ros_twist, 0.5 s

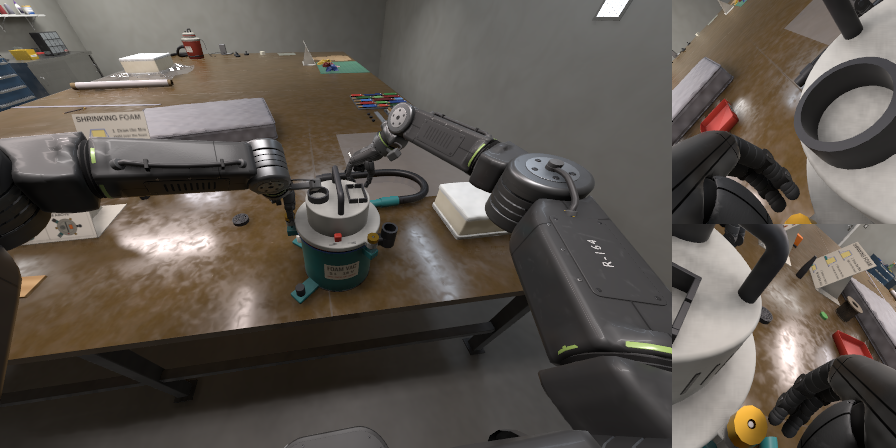R 675 -160 214, 0 0 -100, 49 87 0, 26, tips 13 19 105, 20 58 105, 5 58 105, -8 34 55, -18 33 50. L 574 38 212, 0 0 -100, -100 0 0, 33, tips 17 -14 105, 20 -59 105, 6 -60 105, -8 -34 55, -18 -33 50. Base. Head -8 43. Camera 137 -16 569, 72 -10 -68, -14 -99 0

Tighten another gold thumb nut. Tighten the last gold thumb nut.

right_twist: {linear: {x: -0.058, y: 0.036, z: 0.000}, angular: {x: 0.00, y: 0.00, z: 0.00}}
right_gripper: {position: 0.027}
right_thumb: {thumb_x: 0.000, thumb_y: 0.000, thumb_z: 0.000}
right_index: {index_x: 0.000, index_y: 0.002, index_z: 0.001}
right_middle: {middle_x: 0.000, middle_y: 0.000, middle_z: 0.000}
right_ring: {ring_x: 0.000, ring_y: 0.000, ring_z: 0.000}
right_little: {little_x: 0.000, little_y: 0.000, little_z: 0.000}
left_twist: {linear: {x: -0.021, y: 0.023, z: 0.000}, angular: {x: 0.00, y: 0.00, z: 0.00}}
left_gripper: {position: 0.027}
left_thumb: {thumb_x: 0.000, thumb_y: 0.000, thumb_z: 0.000}
left_index: {index_x: 0.000, index_y: 0.000, index_z: 0.000}
left_middle: {middle_x: 0.000, middle_y: 0.000, middle_z: 0.000}
left_ring: {ring_x: 0.000, ring_y: 0.000, ring_z: 0.000}
left_little: {little_x: 0.000, little_y: 0.000, little_z: 0.000}
cmd_vel: {linear: {x: 0.000, y: 0.000}, angular: {z: 0.002}}
head: {pan: 0.00, tilt: 0.00}
